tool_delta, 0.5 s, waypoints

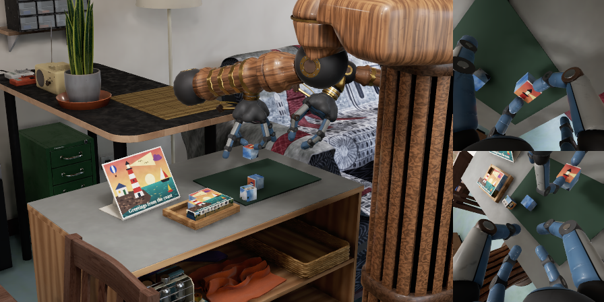R 248 695 2127, -57 76 -31, 63 64 44, 50, tips 0 -35 179, 35 0 179, 0 35 178, -35 0 179. L 86 753 2221, 0 100 1, -71 -1 71, 33, tips 0 25 163, 124 0 173, 0 -28 163, -125 0 173. Base. Camera 857, 0 33 95, 100 0 0

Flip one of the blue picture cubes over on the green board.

R499498502500500500501t500500500i500499500m500500500r500499500 L649465498501502500485t500494496i491500503m500509495r508500503 B500500500
